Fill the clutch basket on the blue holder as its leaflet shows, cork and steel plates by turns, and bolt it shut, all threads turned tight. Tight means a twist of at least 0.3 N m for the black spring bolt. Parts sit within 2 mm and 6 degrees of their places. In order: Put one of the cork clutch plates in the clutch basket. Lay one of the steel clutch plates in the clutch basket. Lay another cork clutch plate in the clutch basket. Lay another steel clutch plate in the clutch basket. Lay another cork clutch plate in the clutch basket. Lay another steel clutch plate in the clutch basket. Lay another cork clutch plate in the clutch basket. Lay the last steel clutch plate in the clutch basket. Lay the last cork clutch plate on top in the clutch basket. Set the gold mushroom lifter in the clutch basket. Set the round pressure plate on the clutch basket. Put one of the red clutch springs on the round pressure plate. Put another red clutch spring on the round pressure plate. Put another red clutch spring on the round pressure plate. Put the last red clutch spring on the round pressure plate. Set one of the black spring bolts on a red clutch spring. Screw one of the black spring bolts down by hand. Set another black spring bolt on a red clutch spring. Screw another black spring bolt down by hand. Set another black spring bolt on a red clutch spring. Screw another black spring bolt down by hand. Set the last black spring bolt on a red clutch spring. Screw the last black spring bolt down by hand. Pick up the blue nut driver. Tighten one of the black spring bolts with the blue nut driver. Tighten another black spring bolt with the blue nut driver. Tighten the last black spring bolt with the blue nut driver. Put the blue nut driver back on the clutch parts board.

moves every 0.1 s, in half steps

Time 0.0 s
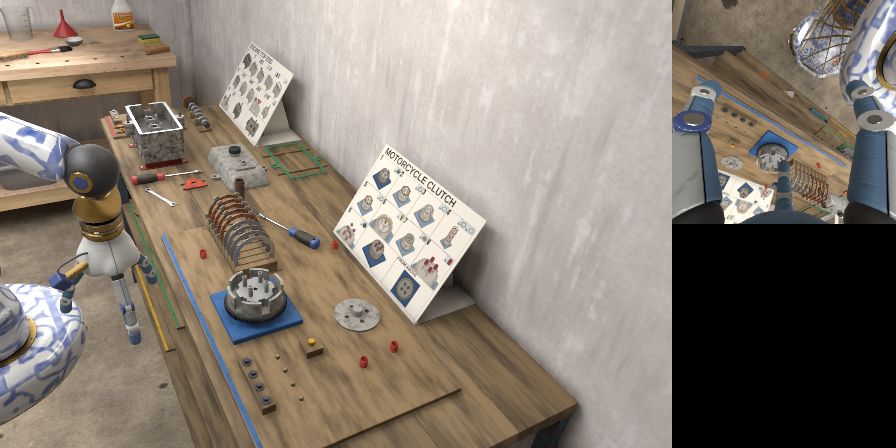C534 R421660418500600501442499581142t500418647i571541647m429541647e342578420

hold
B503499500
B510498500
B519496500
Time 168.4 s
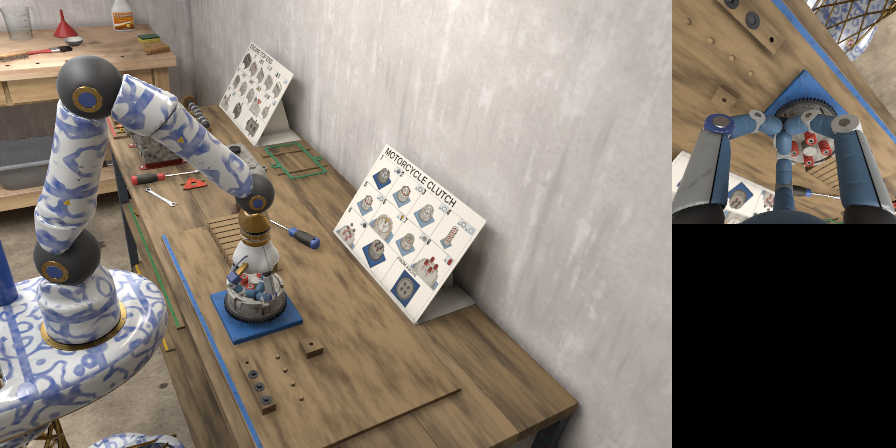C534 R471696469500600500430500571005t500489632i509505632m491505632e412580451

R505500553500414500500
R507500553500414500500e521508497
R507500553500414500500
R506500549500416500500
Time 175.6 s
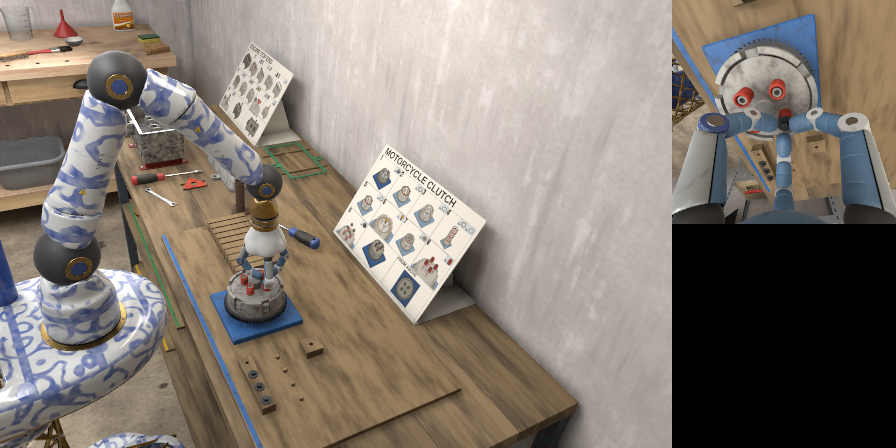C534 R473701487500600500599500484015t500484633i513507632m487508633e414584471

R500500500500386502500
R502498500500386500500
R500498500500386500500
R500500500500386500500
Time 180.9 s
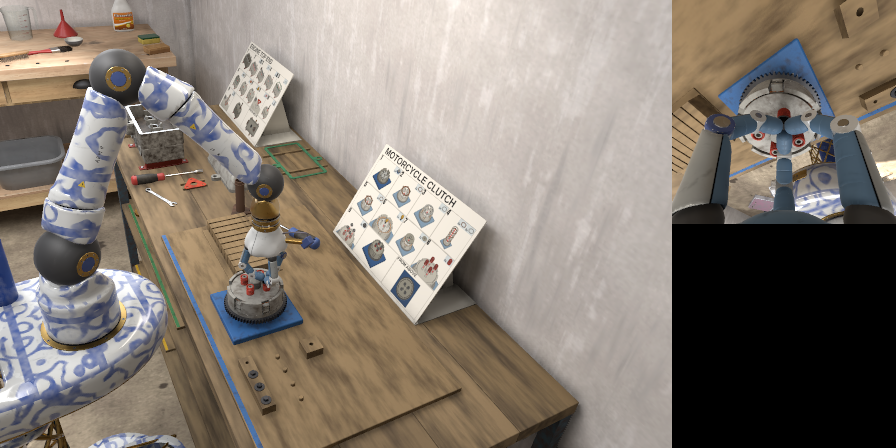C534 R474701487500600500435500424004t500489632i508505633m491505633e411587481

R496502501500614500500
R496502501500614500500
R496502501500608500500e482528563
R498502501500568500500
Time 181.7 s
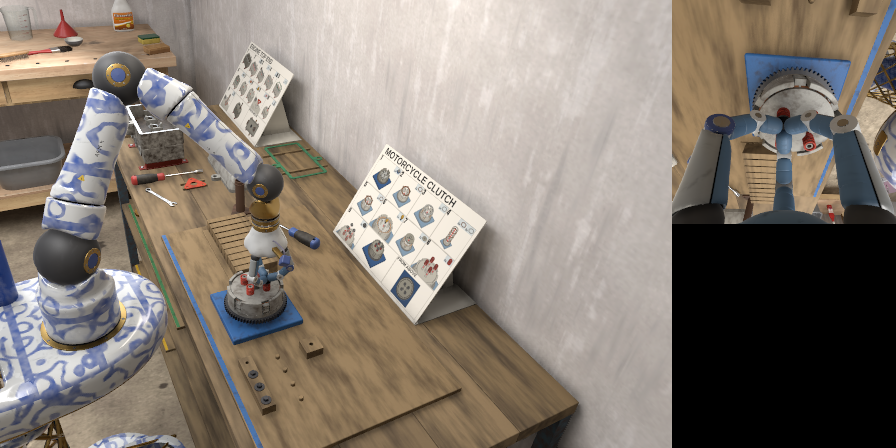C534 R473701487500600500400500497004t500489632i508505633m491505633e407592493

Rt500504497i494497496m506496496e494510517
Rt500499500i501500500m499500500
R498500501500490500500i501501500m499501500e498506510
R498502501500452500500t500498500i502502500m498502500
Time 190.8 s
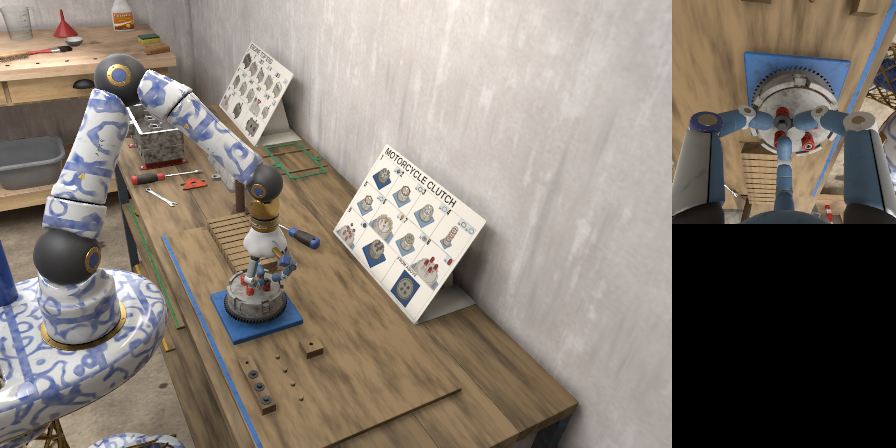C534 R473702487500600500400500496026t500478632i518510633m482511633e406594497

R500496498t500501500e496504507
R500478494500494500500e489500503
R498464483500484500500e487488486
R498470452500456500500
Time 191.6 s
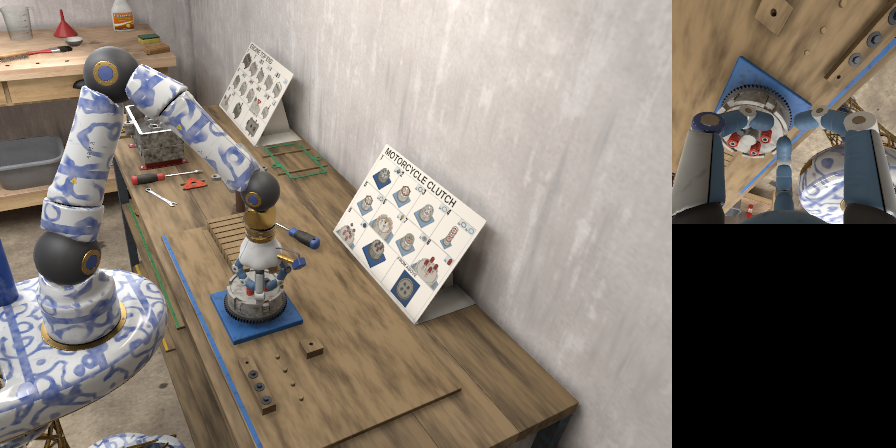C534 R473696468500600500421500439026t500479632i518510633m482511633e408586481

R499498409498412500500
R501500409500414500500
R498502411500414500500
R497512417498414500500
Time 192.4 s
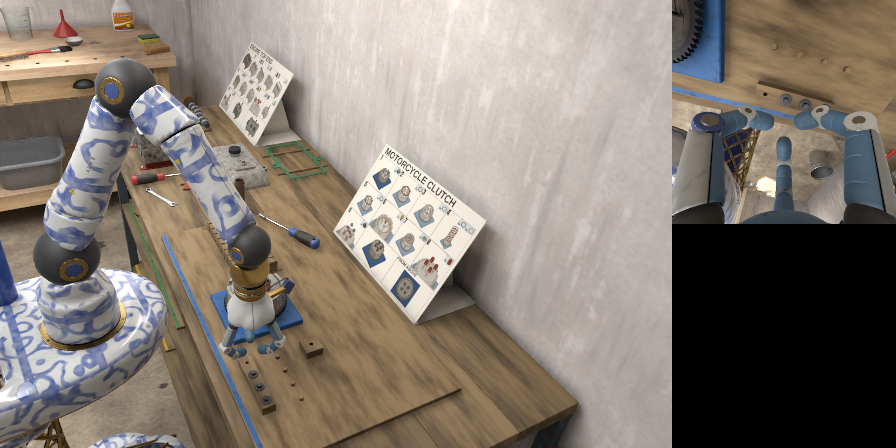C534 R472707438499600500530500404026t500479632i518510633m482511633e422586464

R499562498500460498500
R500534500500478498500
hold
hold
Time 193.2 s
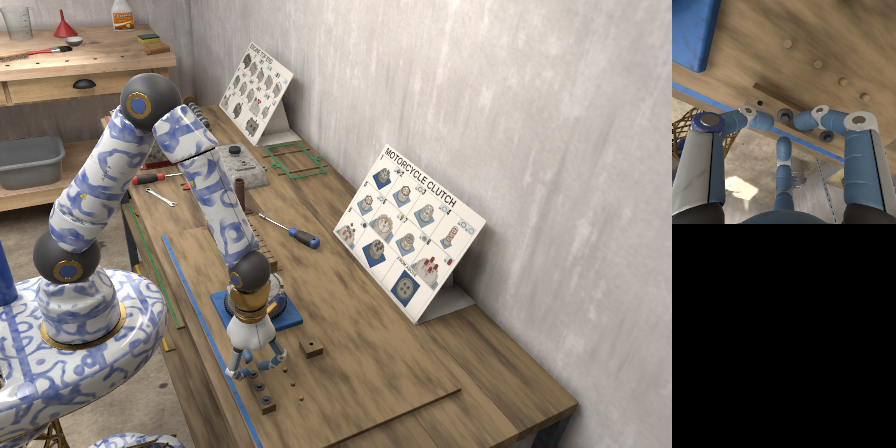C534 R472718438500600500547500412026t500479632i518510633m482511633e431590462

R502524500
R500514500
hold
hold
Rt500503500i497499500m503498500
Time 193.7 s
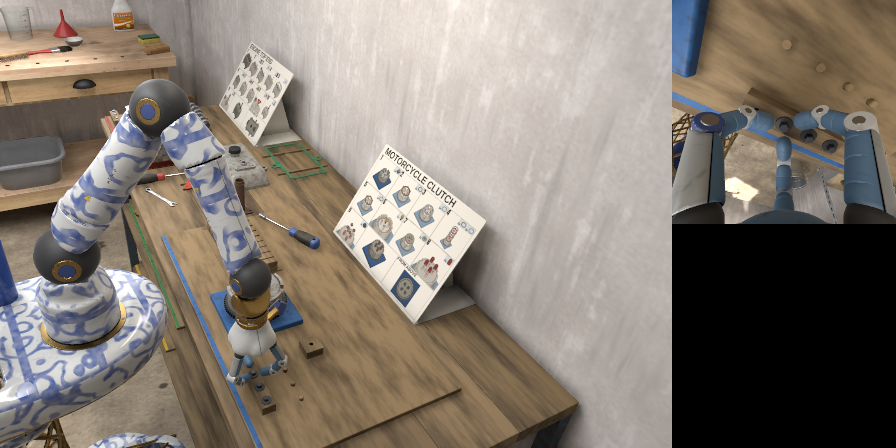C534 R472722438500600500547500412026t500479632i518510633m482511633e433592462

Rt500505500i495498500m505497500
hold
Rt500504500i495498500m505497500
Rt500503500i496497500m505497500
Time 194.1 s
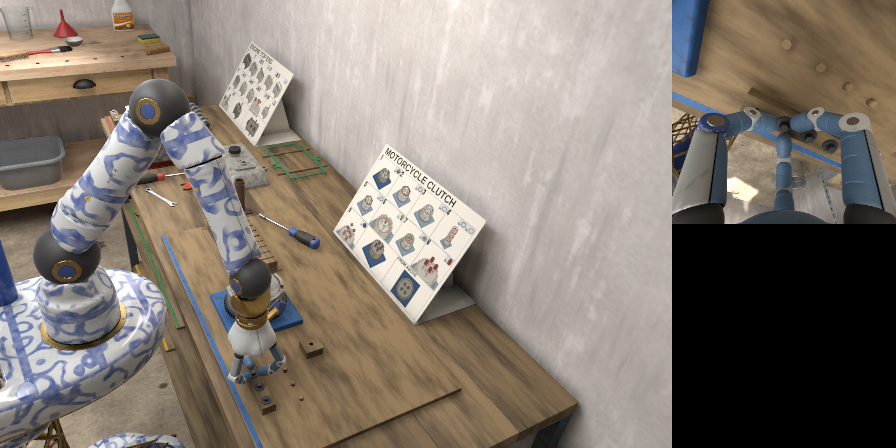C534 R472722438500600500547500412016t500484632i514508633m486508633e433592462

Rt500504500i496497500m505497500
Rt500504500i496497500m505497500
Rt500504500i495497500m505497500
Rt500504500i495498499m503499499
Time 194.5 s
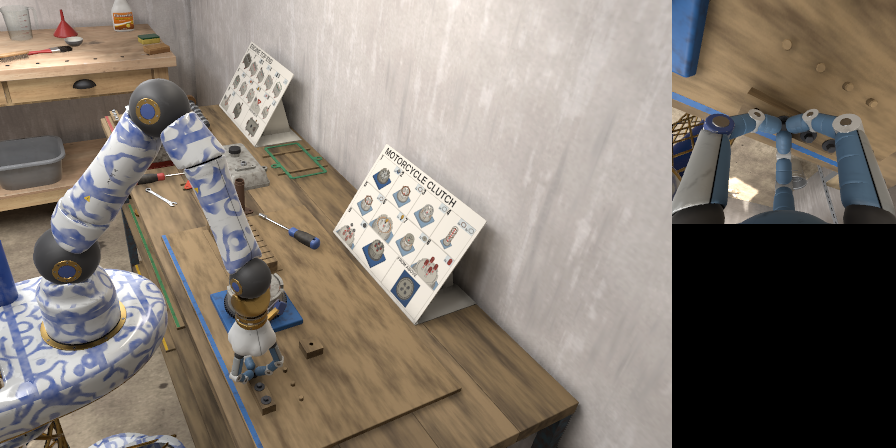C534 R472721438500600500547500412006t500489633i510505634m491505634e433592462

Rt500500499i498499498m502499498
R500502500t500502497i495498495m505497495
Ri495497495
Rt500503498i496498497
hold
Rt500504498i495497497m506497496
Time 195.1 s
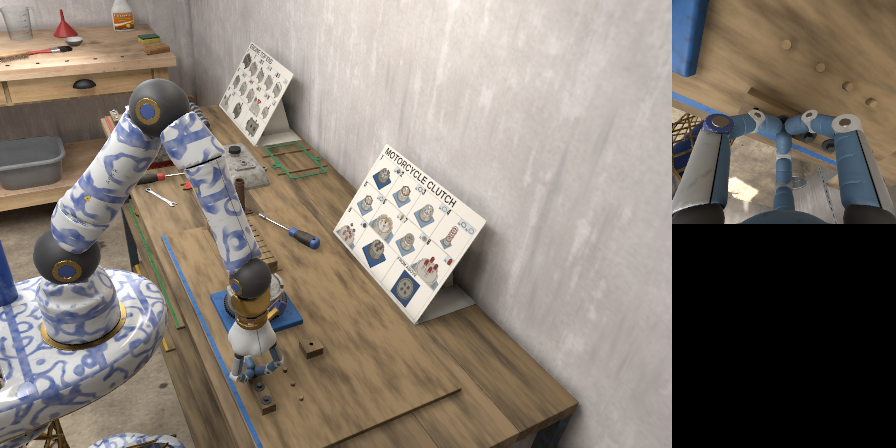C534 R472721438500600500547500412005t500489632i509505632m492505632e433592462

Ri494496496
Rt500505498m507496495
R500496500t500505497i493495495m508495494
R500474500
R500446500
R498418501500496500500
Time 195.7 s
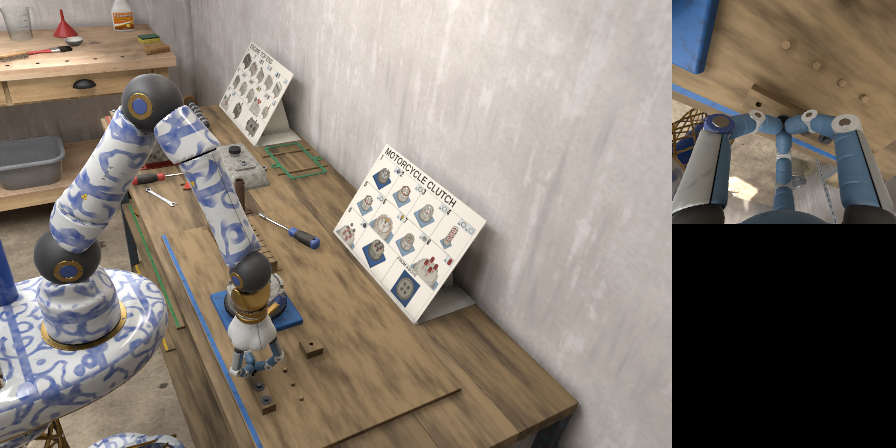C534 R473716438500600500547500412004t500489632i509505632m492504632e429589462

R497404505500486500500
R496416517498460501500
R494438530498432501500
R492462537500414502500
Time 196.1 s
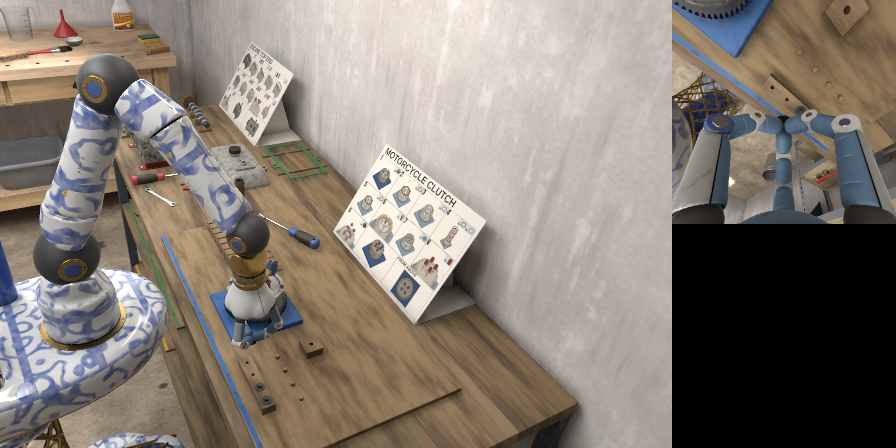C534 R472700440501600500564499423004t500489632i509505632m492504632e414582459

R492480539500410502500
R492492539500410502500
R491496541500410502500
R491498541500408500500
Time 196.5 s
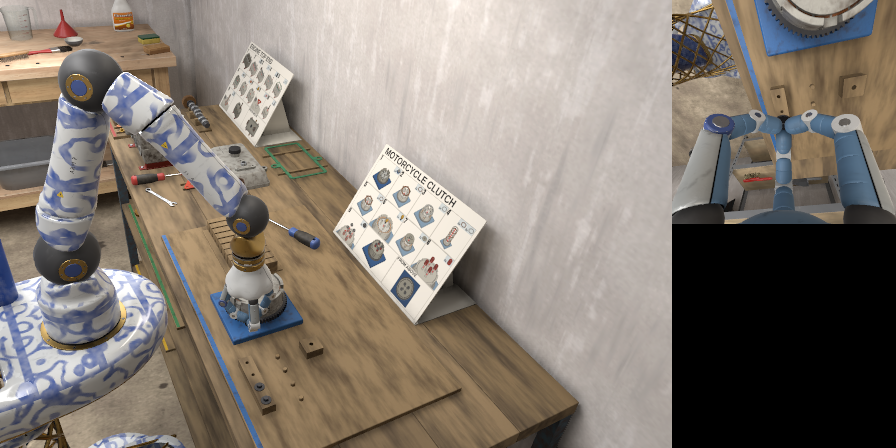C534 R470696450500600500599500487004t500489632i509505632m492504632e409580457

R491500541500408500500
R491500541501410502500
R492500539501410502500
R492500539500410500500
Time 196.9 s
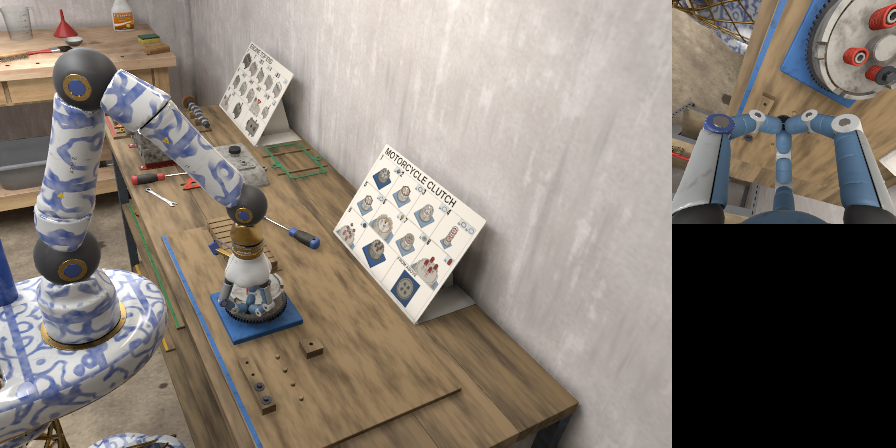C534 R468696458500600500586500551004t500489632i509505632m492504632e407580457

R491500541500410500500
R491500541500410500500
R491500541500410500500
R490500541500410500500
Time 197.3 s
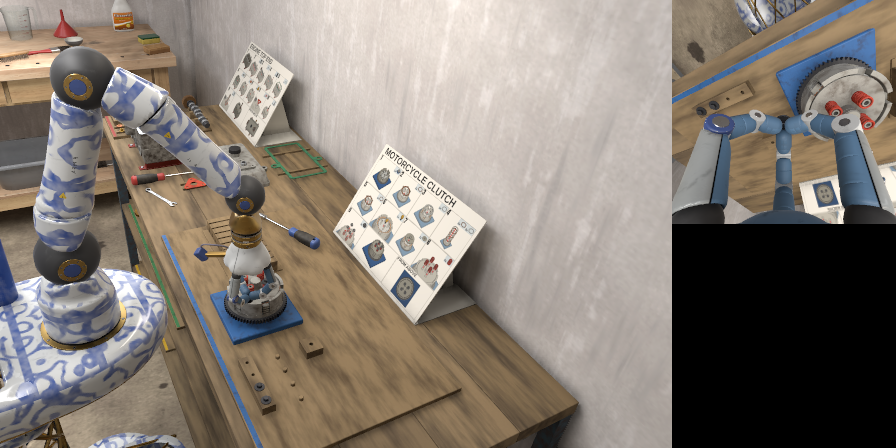C534 R466696467500600500536500593004t500489632i509505632m492504632e406579458

R490500541500408500500
R490500539500408500500
R490498539500410502500
R490498541500410502500
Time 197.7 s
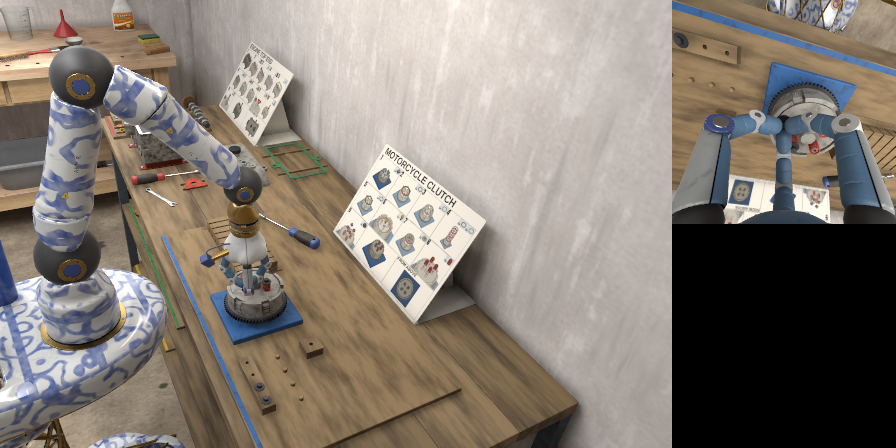C534 R464696475500600500470500595004t500489632i509505632m492504632e406579458

R490500541500410500500
R490500541502410500500
R490500541500408500500
R491500541500408500500
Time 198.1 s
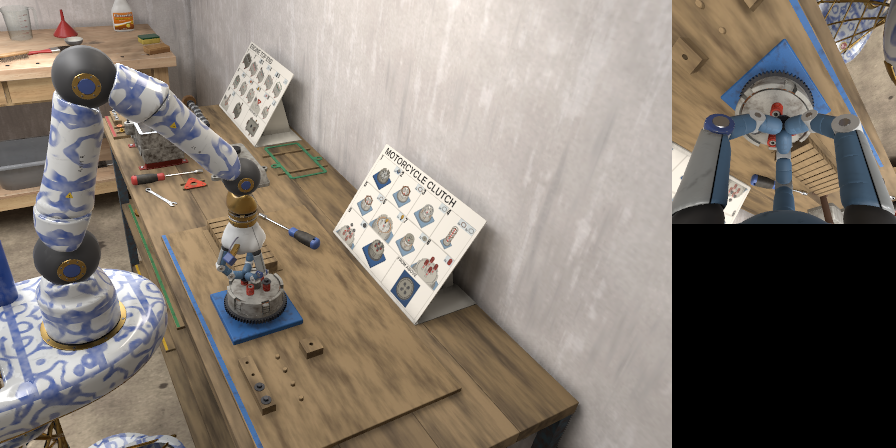C534 R462696484500600500418500557004t500489632i509505632m492504632e406580460

R490500539500410500500
R492508533500414500500
R494514525500422500500
R497512514502452500500
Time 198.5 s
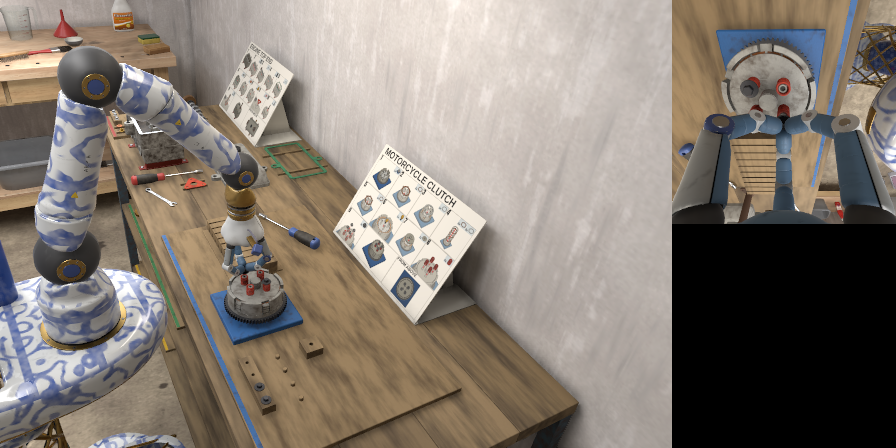C534 R460698491500600500400500497004t500489632i509505632m492504632e408580461

R497504503502482500500
hold
hold
R502506499498474500500t500508495i491494493m509494493
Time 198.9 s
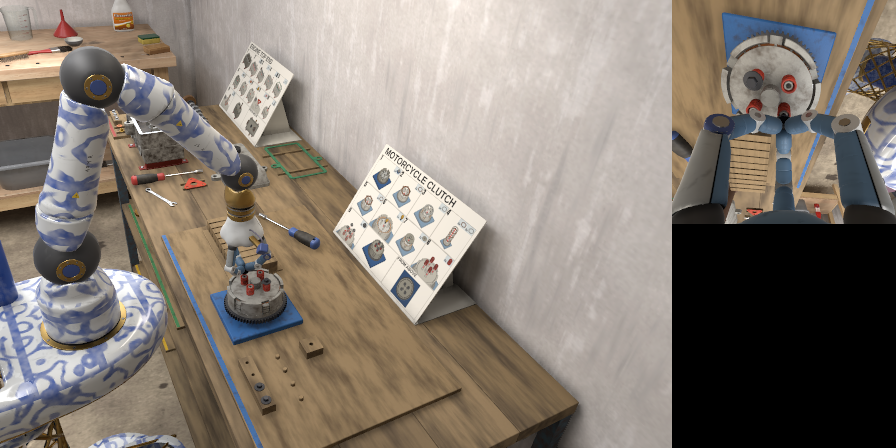C534 R460698492500600501401500489004t500489632i509505632m492504632e408580461

R502510499498450500500t500512491i485490487m516490487
R500514500500460500500t500515487i481488482m519488481
R500514500500492500500t500516487m520488481e504504509
R500508500500544500500i480488481e501504513
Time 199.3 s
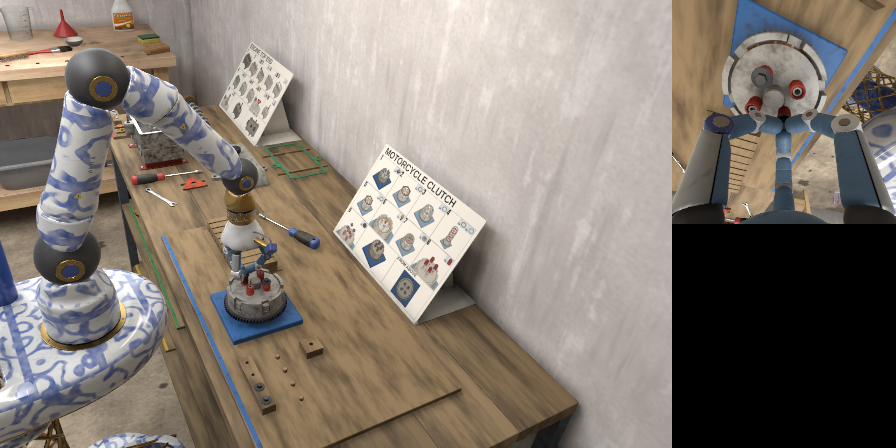C534 R460701491500600500406500467004t500489632i510505633m492504633e410581462

R502506500500588500500e499502512
R502506500502612500500
R502506500502616500500
R502506500500618500500
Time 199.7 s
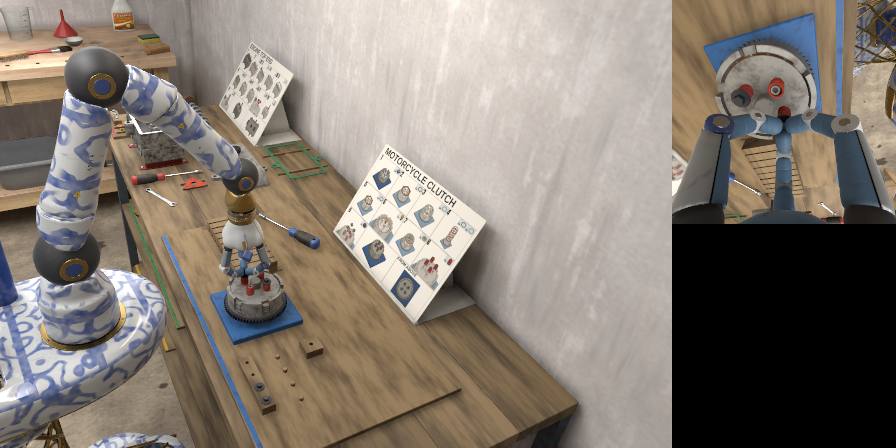C534 R460701492500600500407500536004t500489632i510505633m492504633e409581464

R500506498500618500500
R500506498500618500500
R500506498502616500500
R500506498502616500500
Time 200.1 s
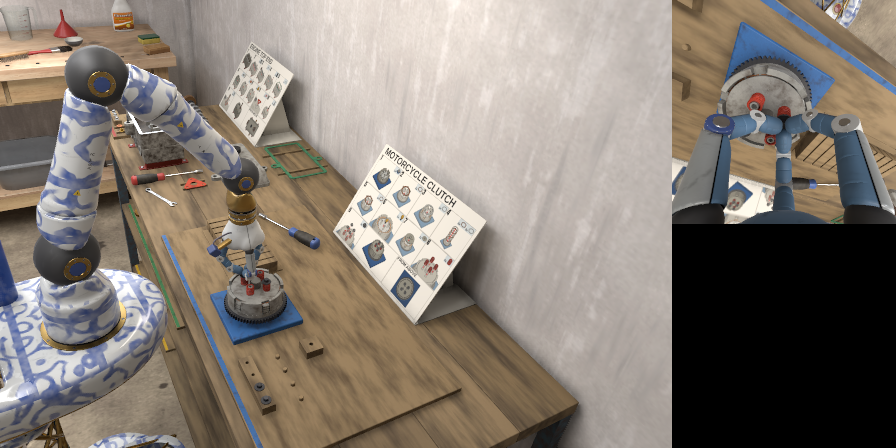C534 R461701492500600500465500593004t500489632i510505633m492504633e408581466

R499506498500618500500
R499506498500618500500
R499506498502618500500
R499506498502618500500
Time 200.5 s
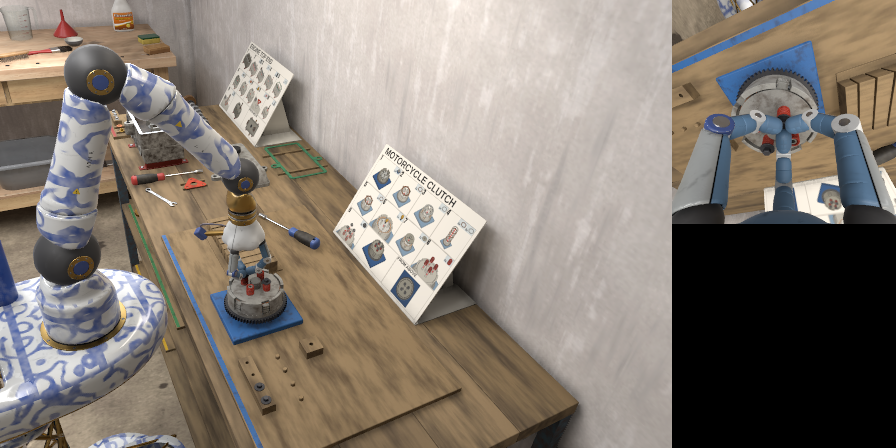C534 R461701491501600500536500593004t500489632i510505633m492504633e407581467

R499506498500616500500e493504521
R496506499500616500500
R496506499502618500500
R496506499502618500500
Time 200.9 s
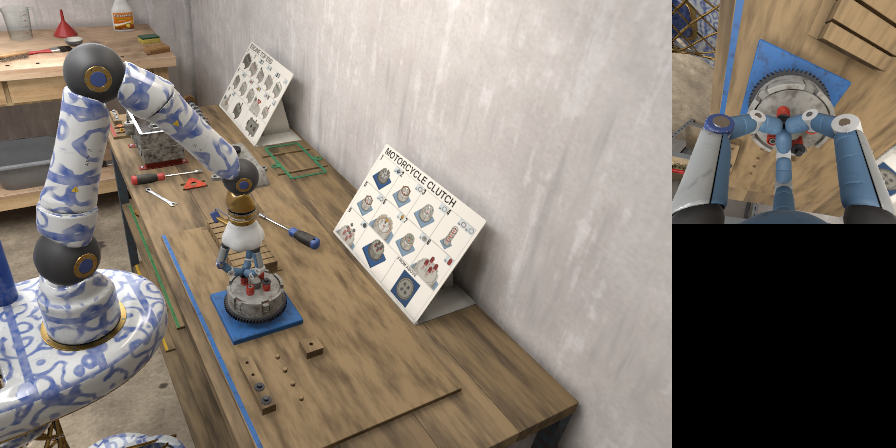C534 R461701491501600500597499525004t500489632i510505633m492504633e405582470

R496506499500618500500
R496506499500616502500
R496506501502616500500
R496506501500618500500
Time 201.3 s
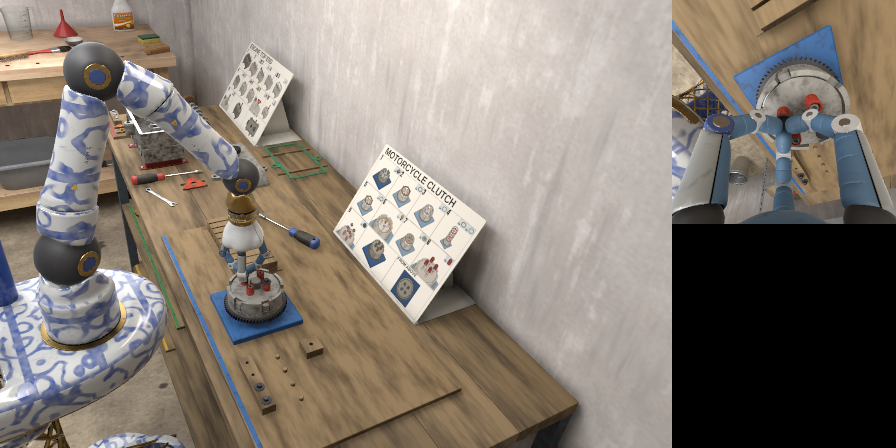C534 R461701491500600500584500445004t500489632i510505633m492504633e404582473

R496506501500618500500e488506530
R496506501500618500500
R498506501500616500500
R497506503500616500500
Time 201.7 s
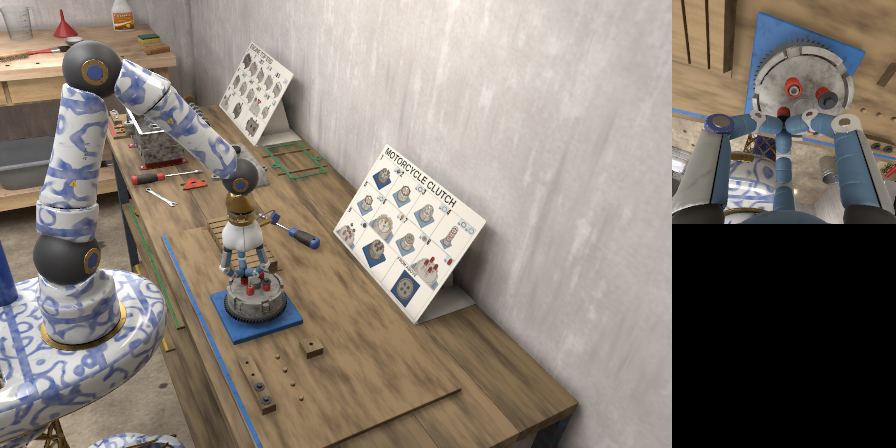C534 R460701491500600500515500401004t500489632i510505633m492504633e402583479

R497504503500618500500
R498504501500618500500
R498502501500616500500
R498500501500616500500i480487480m519489482
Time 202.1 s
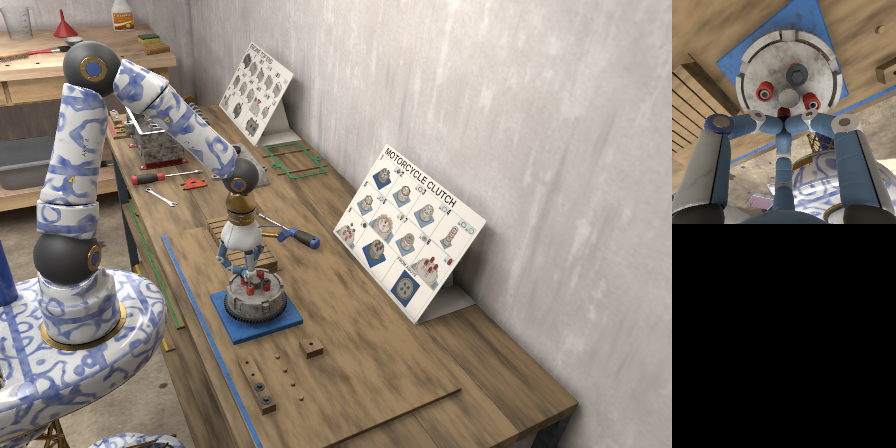C534 R460701491500600500437500423004t500489632i510505633m492504633e398586485

R498498501500618500500
R498498501500618500500e470536569
R498496501500610500500e461560595
R498496501500570500500
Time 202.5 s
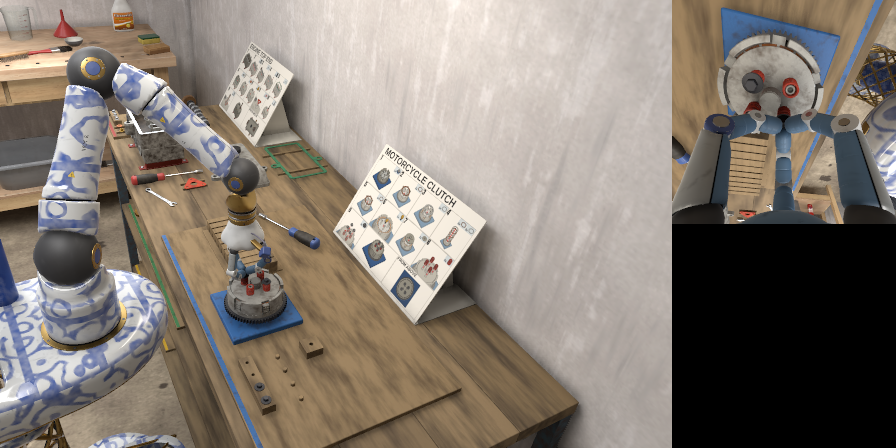C534 R460701491500600500400500494004t500489633i510504633m492503633e393593499

R498496500500528498500e486522531
R498496500
hold
Rt500513490i484490486m515492487
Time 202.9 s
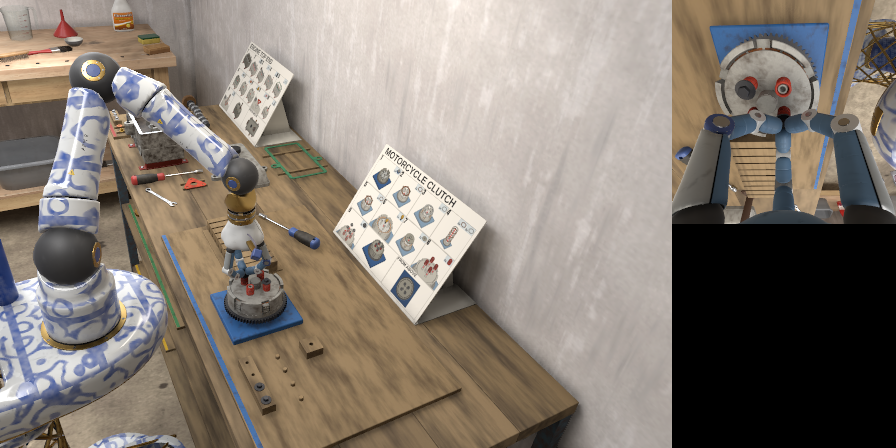C534 R460701492500600500400500505004t500489633i510504633m492503633e391596504

R498498500t500505497i494496496m506497496
R498502500t500499500i501500500m499500500e497512514
Rt500498500i501501500m499501500e495518519
R498502500500494502500t500498500i502501500m498501500
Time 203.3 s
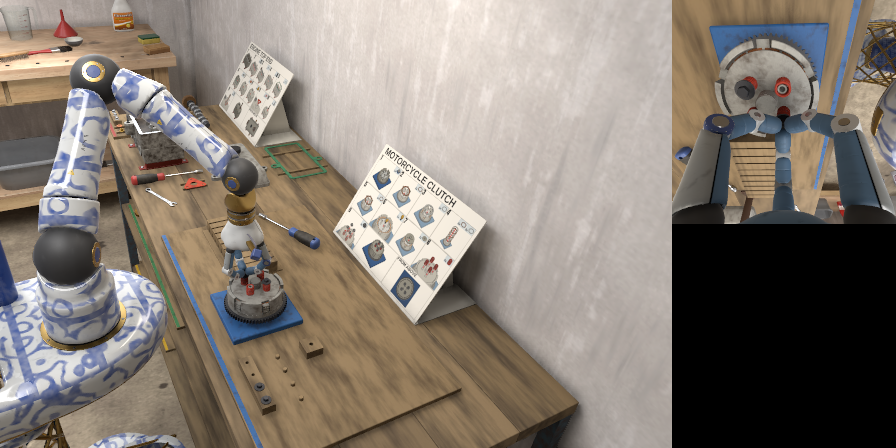C534 R460701491501600500400501505005t500488633i510504633m492503633e391598506

R500502498500454502500t500497500i503502500m497502500
R500502498500412500500t500495500i504503500m496502500
R500502500500390500500m497502500
R500500500500386500500t500499500m496503500
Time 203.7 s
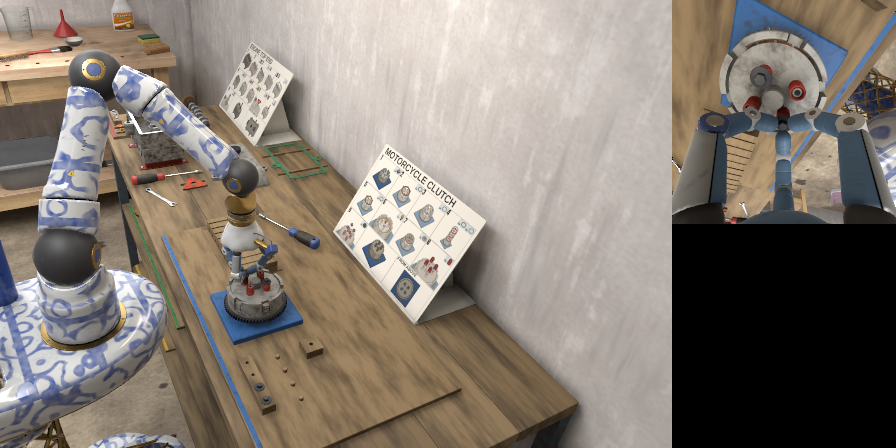C534 R460701491500600500411500454014t500483633i513507633m489505633e394593499

R502498500500386500500t500501500
R500498500500386500500m499502500
R500498500500386500500t500501500i499500500
R500500500500386500500
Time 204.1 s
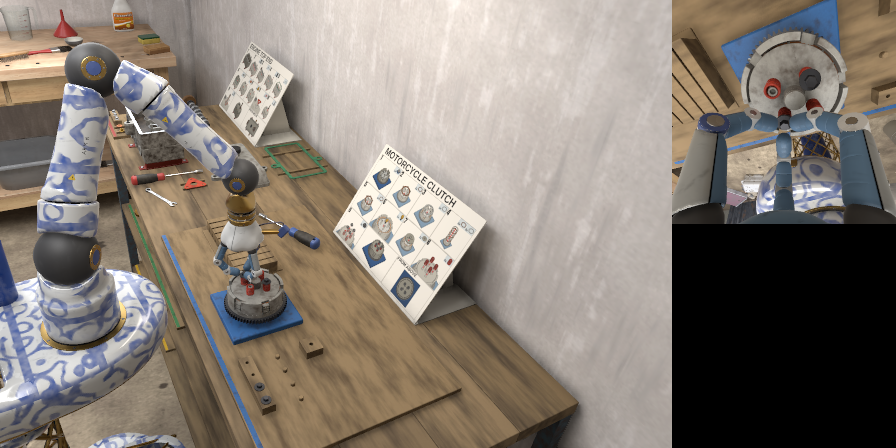C534 R460701491500600500475500403016t500484633i514508633m487508633e398587488

R502500499500386500500
R500500498500386500500
R500498500500386500500
R500498500500386500500
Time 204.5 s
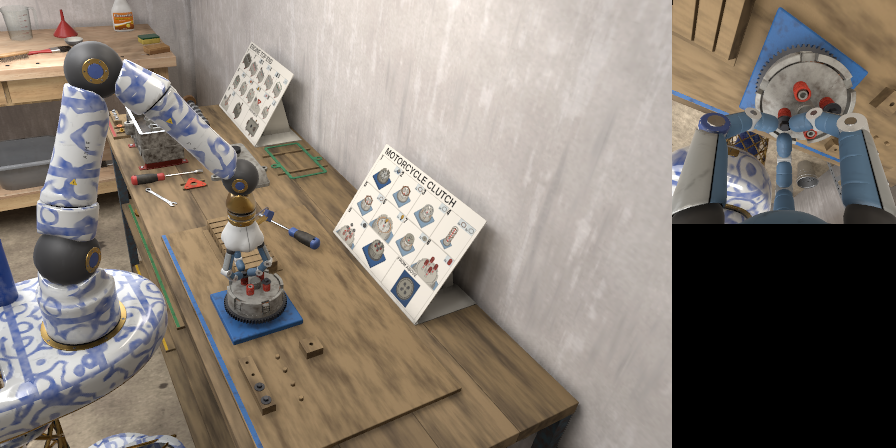C534 R460701491500600500555500416015t500484633i513508633m487508633e401584480

R500500500500386500500
R500500500500386500500
R500500500498386500500
R500498500498386500500
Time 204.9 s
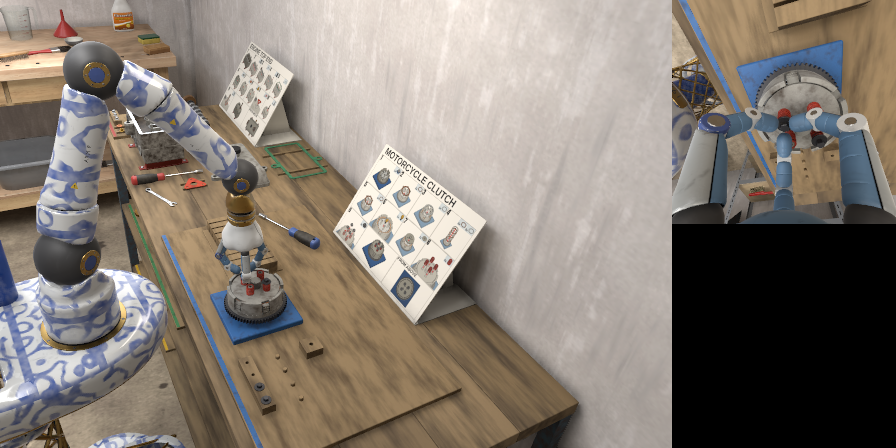C534 R460701491501600500599499485015t500484633i513508633m487508633e404582474

R500500500500386502500
R500500500500386502500
R502500500500386502500
R500500500498386500500
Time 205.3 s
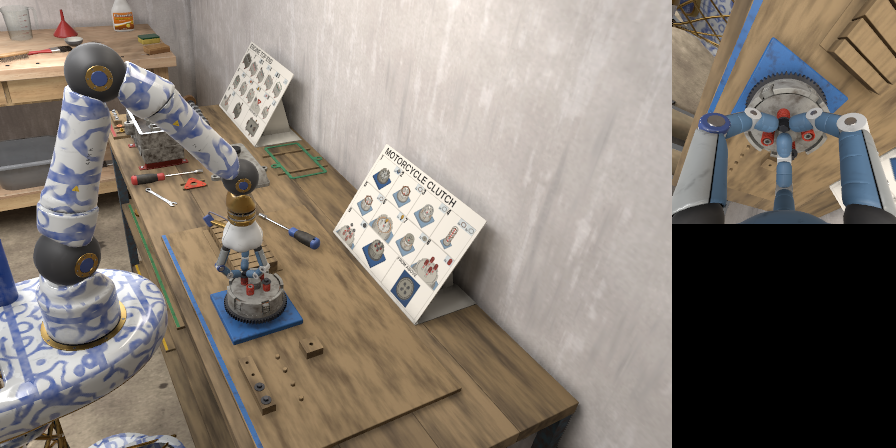C534 R460701491500600500578500563015t500484633i513508633m487508633e406582471

R500500500500386500500
R500500498500386500500
R500498500498386500500
R500498500498384500500
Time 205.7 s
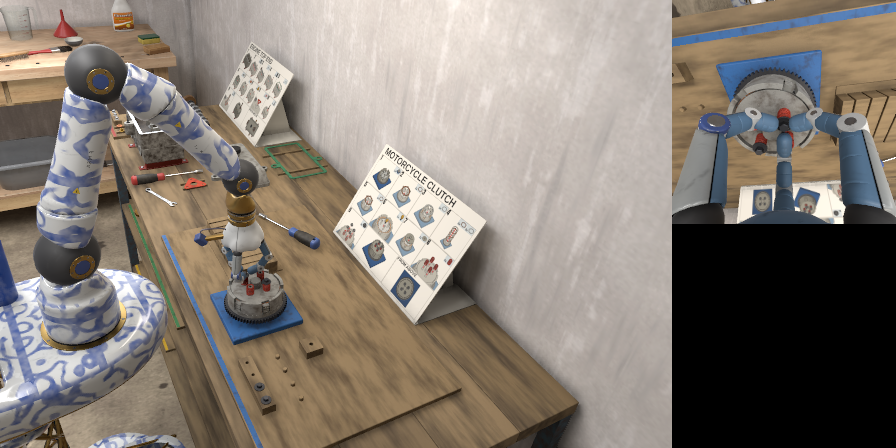C534 R460701491500600500505500600015t500484633i513508633m487508633e407581468

R500500500500384502500
R500500500500386502500e503500497
R500500500498386500500
R498500500498386500500
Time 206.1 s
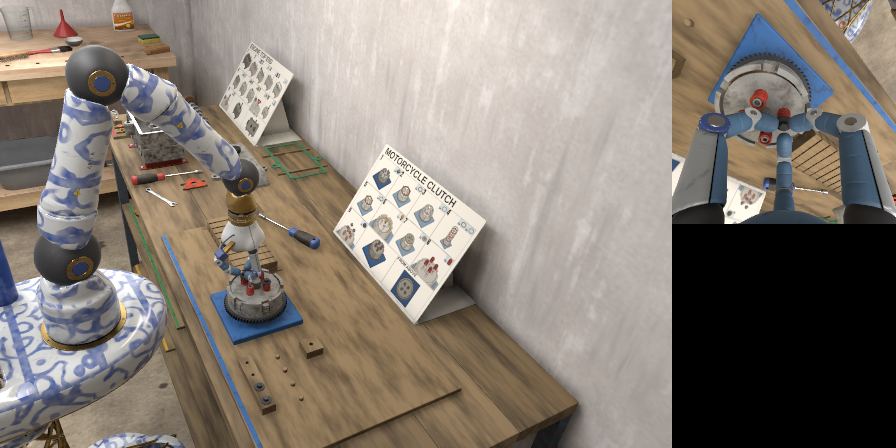C534 R460701491500600500429500570015t500484633i513508633m487508633e408581466

R500500498500386500500
R500500500500392500500
R500498500500432500500
R500498500500474500500
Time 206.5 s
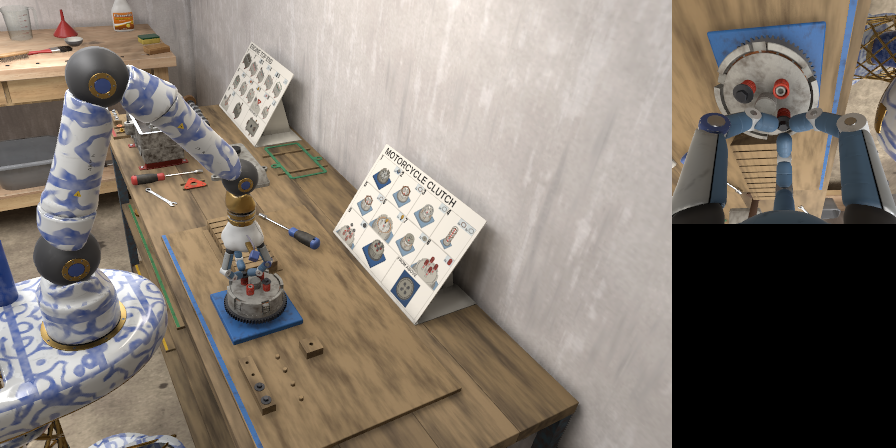C534 R460701491500600500400500508015t500484633i513508633m487508633e409581465

hold
hold
Rt500503500i497498500m503498500
Rt500505500i495497500m505497500
Rt500505500
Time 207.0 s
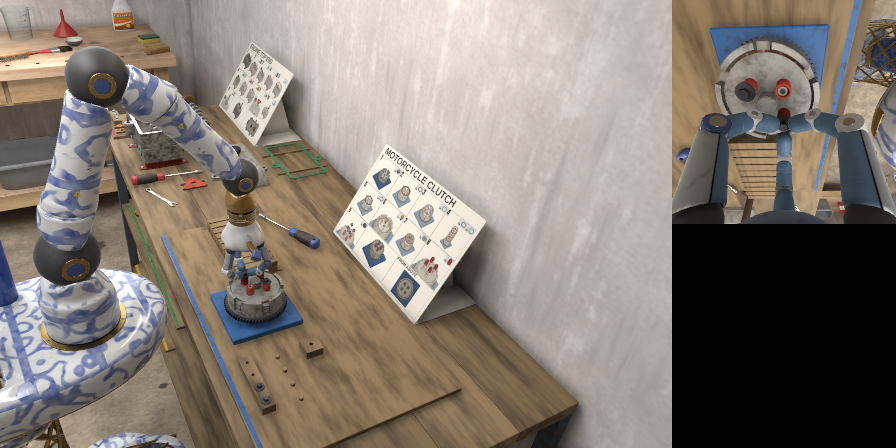C534 R460701491500600500400500506010t500487633i511506633m489507633e409581464

Rt500505500i495497500m505497500
Rt500500499i495497500m505497500
Rt500503498i495497496m505497496
R500502500500508500500t500503497i495497495m505497495
